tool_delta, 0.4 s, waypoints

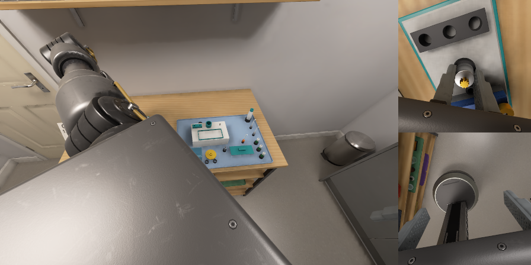R 409 341 -12, 0 100 0, 62 0 -78, 110. L -446 688 586, 0 100 0, 40 0 92, 26. Base. Head 52 54. Camera 734, 0 81 59, 100 0 0

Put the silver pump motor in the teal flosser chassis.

R500499500 L500500501500500500512 B500500500 E499500
